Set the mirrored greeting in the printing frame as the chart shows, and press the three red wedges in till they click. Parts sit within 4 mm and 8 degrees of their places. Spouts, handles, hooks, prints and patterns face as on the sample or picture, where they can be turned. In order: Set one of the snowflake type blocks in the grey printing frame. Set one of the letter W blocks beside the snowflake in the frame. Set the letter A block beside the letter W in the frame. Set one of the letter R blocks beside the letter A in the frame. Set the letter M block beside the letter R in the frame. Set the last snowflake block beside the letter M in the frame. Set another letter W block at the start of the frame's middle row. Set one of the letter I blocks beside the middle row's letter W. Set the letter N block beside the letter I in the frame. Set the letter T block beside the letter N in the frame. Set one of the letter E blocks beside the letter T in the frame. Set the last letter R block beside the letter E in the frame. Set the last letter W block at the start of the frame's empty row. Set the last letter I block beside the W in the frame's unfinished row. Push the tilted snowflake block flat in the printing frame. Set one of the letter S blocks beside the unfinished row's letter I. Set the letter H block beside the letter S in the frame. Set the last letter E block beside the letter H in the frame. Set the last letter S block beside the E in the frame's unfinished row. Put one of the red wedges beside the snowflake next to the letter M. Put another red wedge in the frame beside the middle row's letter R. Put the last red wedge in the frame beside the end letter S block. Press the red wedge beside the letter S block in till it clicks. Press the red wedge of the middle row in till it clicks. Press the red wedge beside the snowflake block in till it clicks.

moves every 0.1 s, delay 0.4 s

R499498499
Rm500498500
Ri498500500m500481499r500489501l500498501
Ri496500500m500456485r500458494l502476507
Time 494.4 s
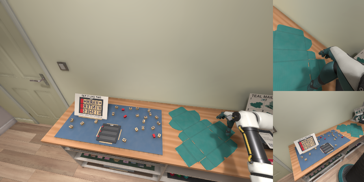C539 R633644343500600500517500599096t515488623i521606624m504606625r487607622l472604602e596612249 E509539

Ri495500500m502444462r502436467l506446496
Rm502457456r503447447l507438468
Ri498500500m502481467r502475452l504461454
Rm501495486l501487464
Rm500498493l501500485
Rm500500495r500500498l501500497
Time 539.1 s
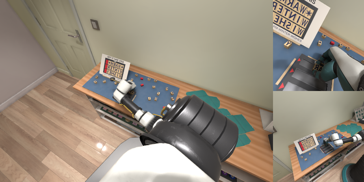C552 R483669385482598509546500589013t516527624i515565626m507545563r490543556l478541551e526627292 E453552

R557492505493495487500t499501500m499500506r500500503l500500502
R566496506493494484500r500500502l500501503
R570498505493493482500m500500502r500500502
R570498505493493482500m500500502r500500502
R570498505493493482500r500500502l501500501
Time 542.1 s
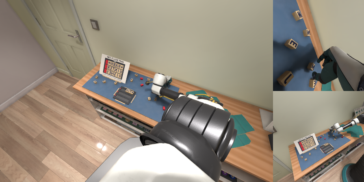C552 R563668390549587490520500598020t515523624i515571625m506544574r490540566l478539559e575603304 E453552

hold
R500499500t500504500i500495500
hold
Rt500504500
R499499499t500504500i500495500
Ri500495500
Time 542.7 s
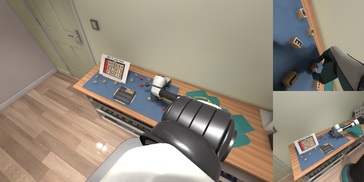C552 R563670390549587490520500598020t515523624i515571625m506544574r490540566l478539559e574605303 E453552

R499498499t500503500i500495500
R499496500t500500499i500498500
R499493500t501507499i501493498m500500499r500500499l501500499
R499488499t501513496i502487495m500500497r500500497l501500497
R497483499t501517495i502484494
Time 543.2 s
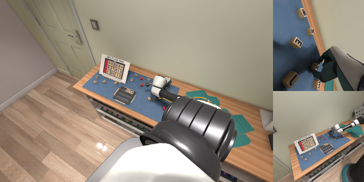C552 R564671390549587490520500598011t515528624i515564626m506544574r490540566l478539559e574605303 E453552

R483478499500501500500m500500497r500500497
R467477499500503500500t501517495i502485495m500500497r500500497l501501497
R448484498500505500500m500500497
R436493498500506499500m500500497r500500497
R429499497500506499500t502517495m500500497r500500497l500500498
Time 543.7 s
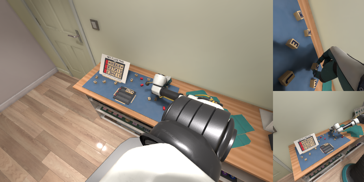C552 R562665390549587490520500598009t515529624i515562625m506544571r490540563l479539557e576602305 E453552

R428499497500506500500
R429499497500507500500i503484495m500500497r500501497l500500498
R431499497500507500500
R430499497500506500500m500500497l500501499
R430499497500506500500
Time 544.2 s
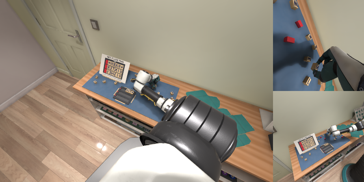C552 R532661389548587485529500596009t515530624i515562625m506544567r491540559l479540553e545619305 E453552

R432499497500506500500t502516495m500501498r499501499l500501499
R436500497500506500500
R445502497500505500500
R457504497500504500500r500502499l500501500
R471504497
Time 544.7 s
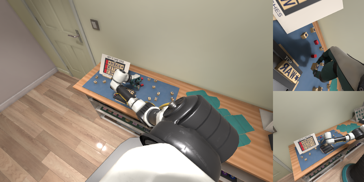C552 R498662388546586480540500592009t515530624i516562625m506544563r490541557l479541552e508617307 E453552

R482502498501502501500
R491501498
hold
hold
hold
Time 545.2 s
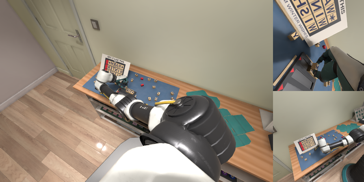C553 R479664388545586477545500589009t515530624i516562625m506545563r490543556l478542551e491607311 E453552

R501498499
hold
R502497498
R502497498
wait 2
R500504499
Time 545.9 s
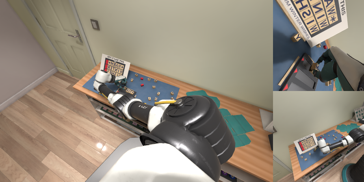C553 R477664388544587477546500589009t515530624i516562625m506545563r490543556l478542551e489606311 E453552

R499509500500500499500t503516495
R499509499
R499506499
R501504498
R501503498
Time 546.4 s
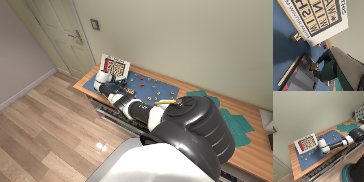C552 R477666388545586477546500589009t515530624i516562625m506545563r490543556l478542551e488605312 E453552

R502502498
R503502498
hold
R502499498
hold
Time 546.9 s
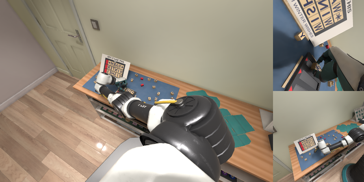C552 R477669388545586477546500589009t516530624i516562625m506545563r490543556l478542551e487604312 E453552

hold
hold
hold
hold
R499498499
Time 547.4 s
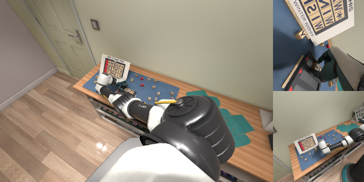C552 R478670387545586477546500589009t516530624i516562625m506545563r490543556l478542551e488605312 E453552

hold
hold
R500498498
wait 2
R500497498t501508498i501492498
Rt499500500i500499500
R500496499t500498500i500502500
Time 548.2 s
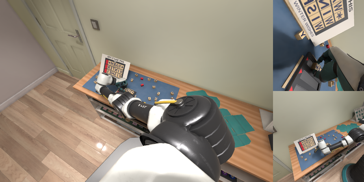C552 R478670387545586477546500589009t516530624i516562625m506545563r490543556l478542551e488605312 E453552

R501494499t500496500i500504500
R501485499t500494500i500507500m500500502r500499502l500499501
R502478501501499502500i499506500m500499507r500497503l500500503
R509478514504497510500t499497500m500498507r500498506l500499503
R519486528509496519500m500499508r500499504l501498506
R528493541513494528500r500500503
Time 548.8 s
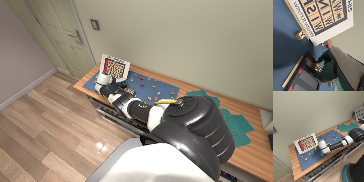C553 R478668387545586477546500589014t516527624i516566626m506545563r490543556l478542551e489606311 E453552

R531498547515492533500m500500502r500500502l500500503
R528501543513492532500m500500502r500500502l500500502
R521504534511493528500r500500502
R514503524508495522500r500500502
R509502515506497515500r500500502
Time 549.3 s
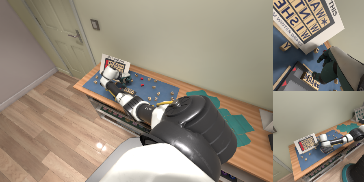C552 R485663400520598491540500592020t515523624i515571626m506543573r490541562l479539557e510615312 E453552

R504500507503499508500r500500502l500500501
hold
hold
hold
hold
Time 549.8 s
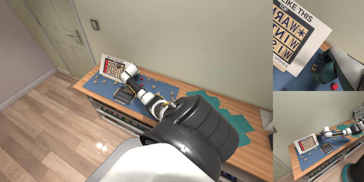C553 R491664414483598506531500595020t515523624i515571626m507543574r490541564l478540559e526615314 E453552

hold
R500499499
hold
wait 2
R499505498500499500500
R499511498
